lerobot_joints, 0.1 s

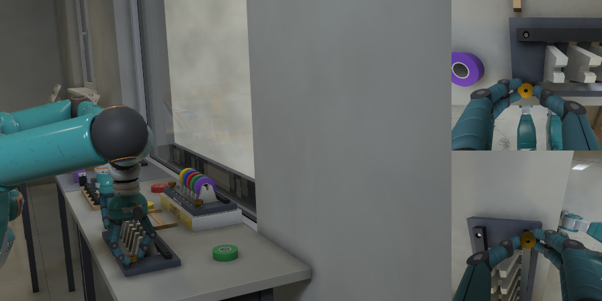R joints 123 71 -94 131 93 -73 -103, 397 -152 40, 0 0 -100, -99 -13 0, 17, tips 0 -18 144, 12 17 146, -12 16 146. L joints 117 60 -83 127 -89 80 0, 394 96 42, 0 1 -100, -4 -100 -1, 16, tips 0 18 144, 12 -16 146, -12 -15 146. Torso joints 342. Base. Camera 182 -1313 487, 36 91 -18, 92 -38 -6
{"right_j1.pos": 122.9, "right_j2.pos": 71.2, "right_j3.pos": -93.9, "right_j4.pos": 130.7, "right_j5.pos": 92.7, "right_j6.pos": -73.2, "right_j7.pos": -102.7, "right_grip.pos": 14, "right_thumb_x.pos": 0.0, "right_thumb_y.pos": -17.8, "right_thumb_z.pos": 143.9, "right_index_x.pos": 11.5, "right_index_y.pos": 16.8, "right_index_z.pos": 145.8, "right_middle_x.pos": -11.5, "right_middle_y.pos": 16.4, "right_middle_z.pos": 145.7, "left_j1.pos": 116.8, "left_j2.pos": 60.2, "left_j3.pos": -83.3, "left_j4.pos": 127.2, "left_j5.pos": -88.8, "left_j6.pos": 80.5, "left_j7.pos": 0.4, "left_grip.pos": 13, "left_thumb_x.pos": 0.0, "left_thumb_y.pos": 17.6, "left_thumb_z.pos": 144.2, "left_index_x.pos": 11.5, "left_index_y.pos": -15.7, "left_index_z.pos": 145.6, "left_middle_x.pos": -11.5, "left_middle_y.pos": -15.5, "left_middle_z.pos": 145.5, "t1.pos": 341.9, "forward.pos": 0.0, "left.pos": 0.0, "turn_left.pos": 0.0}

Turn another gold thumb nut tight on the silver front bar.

{"right_j1.pos": 124.0, "right_j2.pos": 71.3, "right_j3.pos": -94.9, "right_j4.pos": 130.9, "right_j5.pos": 92.6, "right_j6.pos": -72.8, "right_j7.pos": -77.1, "right_grip.pos": 2, "right_thumb_x.pos": 0.0, "right_thumb_y.pos": -9.7, "right_thumb_z.pos": 141.8, "right_index_x.pos": 11.5, "right_index_y.pos": 9.8, "right_index_z.pos": 143.8, "right_middle_x.pos": -11.5, "right_middle_y.pos": 9.4, "right_middle_z.pos": 143.6, "left_j1.pos": 117.0, "left_j2.pos": 60.6, "left_j3.pos": -83.2, "left_j4.pos": 127.4, "left_j5.pos": -88.8, "left_j6.pos": 80.5, "left_j7.pos": -25.2, "left_grip.pos": 1, "left_thumb_x.pos": 0.0, "left_thumb_y.pos": 5.2, "left_thumb_z.pos": 139.7, "left_index_x.pos": 11.5, "left_index_y.pos": -6.9, "left_index_z.pos": 142.9, "left_middle_x.pos": -11.5, "left_middle_y.pos": -6.6, "left_middle_z.pos": 142.7, "t1.pos": 340.6, "forward.pos": 0.2, "left.pos": 0.2, "turn_left.pos": 0.0}
